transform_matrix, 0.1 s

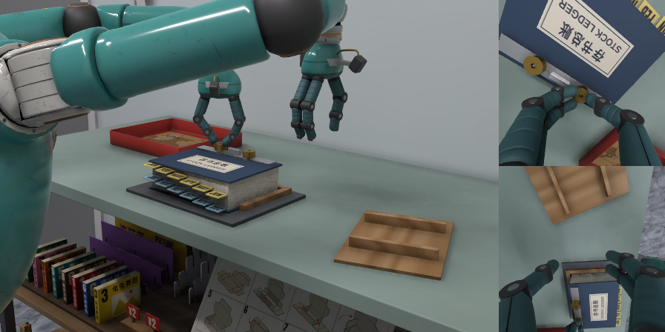R 509 -371 173, 0 0 -100, -100 0 0, 69, tips 0 -43 146, 12 43 146, -12 43 147. L 534 -97 103, 1 1 -100, -54 84 0, 11, tips 0 14 144, 12 -15 146, -12 -14 146. Base. Camera -376 -979 406, 72 63 -28, 66 -75 1
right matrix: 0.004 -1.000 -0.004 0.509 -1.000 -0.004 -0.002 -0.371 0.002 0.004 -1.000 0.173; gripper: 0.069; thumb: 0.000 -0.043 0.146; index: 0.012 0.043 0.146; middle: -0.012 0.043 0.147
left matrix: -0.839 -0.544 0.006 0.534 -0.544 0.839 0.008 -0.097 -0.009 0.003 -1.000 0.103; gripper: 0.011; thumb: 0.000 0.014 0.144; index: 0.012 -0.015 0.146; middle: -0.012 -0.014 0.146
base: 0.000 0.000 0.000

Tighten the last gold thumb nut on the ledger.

right matrix: 0.004 -1.000 -0.004 0.509 -1.000 -0.004 -0.002 -0.370 0.002 0.004 -1.000 0.174; gripper: 0.070; thumb: 0.000 -0.044 0.146
left matrix: -0.767 -0.642 0.000 0.533 -0.642 0.767 0.010 -0.097 -0.006 0.008 -1.000 0.110; gripper: 0.009; index: 0.012 -0.014 0.146
